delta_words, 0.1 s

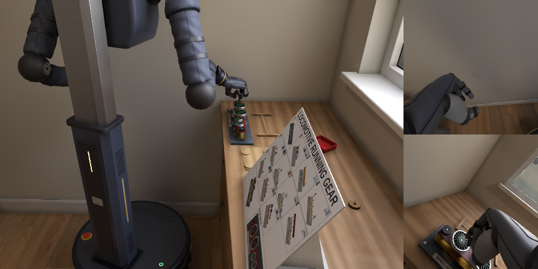R 167 566 1326, 25 96 14, 93 -28 22, 0, tips 21 45 80, 17 48 124, 6 44 75, -10 40 66, -22 39 60. L -517 669 1417, 0 100 0, 38 0 -92, 10, tips 15 -29 124, 15 -64 126, 6 -44 74, -10 -40 66, -22 -39 59. Base. Camera 1418, 0 49 87, 100 -1 0

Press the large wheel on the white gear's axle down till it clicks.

R down 2 tipaway 1 ccw 1 tipright 3t500500500i500500500m500500500r500500500l500500500 L right 0t500500500i500500499m500500499r500500500l500500500
